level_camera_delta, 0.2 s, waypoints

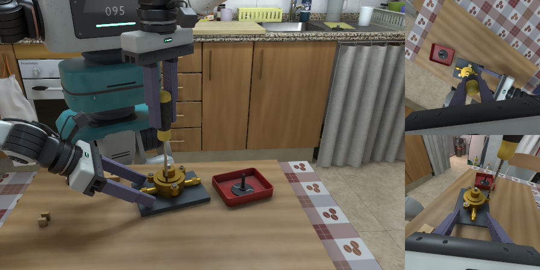R -129 441 609, 75 60 28, 36 0 -93, 76. L -76 259 591, 0 100 0, -68 0 -74, 28. Base. Camera 484, 0 45 89, 100 0 0

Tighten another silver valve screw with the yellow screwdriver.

R497511501499499502500 L516501500500445500472 B499500500
